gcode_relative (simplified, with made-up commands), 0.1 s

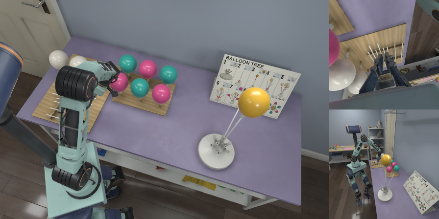R 132 435 165, -44 21 -87, -54 -84 7, 10. Base. Camera 244 -297 1225, 19 45 -87, 95 -31 5

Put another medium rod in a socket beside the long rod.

G91 G1 X-17.3 Y14.4 Z-9.2 A1.3 B1.4 C-0.3 S10.0
